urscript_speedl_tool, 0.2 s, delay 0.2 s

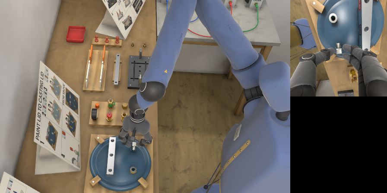R 46 1279 796, -1 100 -1, -97 0 25, 23, tips 0 -23 176, 15 22 177, -15 24 178. Base. Camera 1389, 5 77 64, 100 -7 0

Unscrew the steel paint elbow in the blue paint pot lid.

speedl(in_tool([-0.002, 0.006, -0.002, -0.01, 0.00, 1.86]), a=5)
rq_move(198)
set_thumb([0.000, 0.000, 0.000])
set_index([0.000, 0.000, 0.000])
set_middle([0.000, 0.000, 0.000])
set_base([0.000, 0.000, 0.00])
